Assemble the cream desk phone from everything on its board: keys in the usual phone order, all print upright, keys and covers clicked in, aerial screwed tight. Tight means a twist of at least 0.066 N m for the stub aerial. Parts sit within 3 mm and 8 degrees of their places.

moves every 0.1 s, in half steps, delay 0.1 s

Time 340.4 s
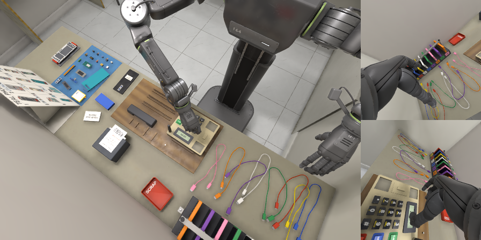C569 R504690318500600500548500412042t513502599i513577600m506536563r492533555l482533550e458619395 L586631275500600500559500581081t513510603i518411604m503410605r489410602l476412586e670607313

R356478556500568500500
R356488556500568500500e478496602
R354498556502568500500e486498591
R354506556502568500500e492498579
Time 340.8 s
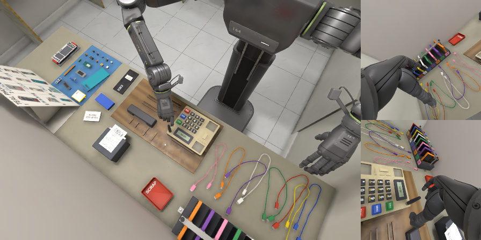C569 R480687327500600500511500401043t513501599i513577600m506536562r492533555l482533550e452618414 L586631275500600500559500581081t513510603i518411604m503410605r489410602l476412586e670607313

R356518556500568502500
R362534553500566502500
R373552548500564502500
R400566539500558500500
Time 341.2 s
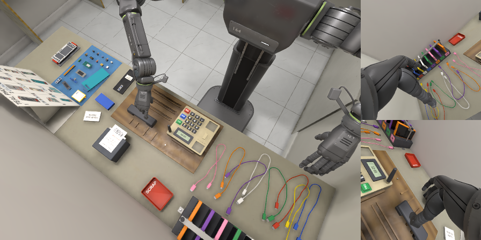C569 R457690336500600500473500404043t513501599i513577600m506536563r492533555l482533550e451618427 L586631275500600500559500581081t513510603i518411604m503410605r489410602l476412586e670607313

R428574529500550502500
R459570519500538502500
R481558508500528502500
R495536505
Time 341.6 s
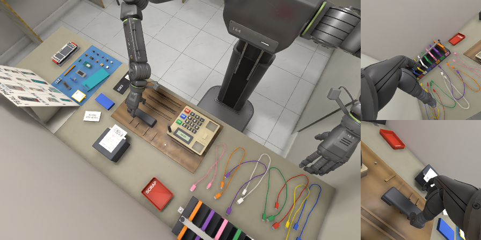C569 R445702341500600500448500415043t513501599i513577600m506536563r492533555l482533550e452624429 L586631275500600500559500581081t513510603i518411604m503410605r489410602l476412586e670607313

R500518502500508500500
hold
hold
hold
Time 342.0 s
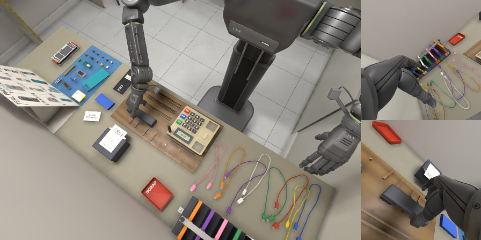C569 R444705341500600500443500418043t513501599i513577600m506536563r492533555l482533550e452627428 L586631275500600500559500581081t513510603i518411604m503410605r489410602l476412586e670607313

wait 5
Rt500500501i500501501
Rt500498503i501504503m499501510r500500503l501500501
Rt500493505i503508505m498509527r499501521l501498512
Rt502491504i504510503m498533539r497522542l499508532
Rt501492502i504504502m499550531r497547542l495534539
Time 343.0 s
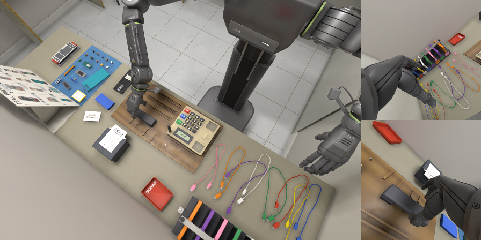C569 R444705341500600500443500418049t513498602i514582603m505537575r491532562l483531553e452627428 L586631275500600500559500581081t513510603i518411604m503410605r489410602l476412586e670607313

Rt499495500i502503500m500538515r499549524l492553524
Rm500522501r500535505l495545504
Rm500510499r501517498l499522495
Rr500508499l501509495
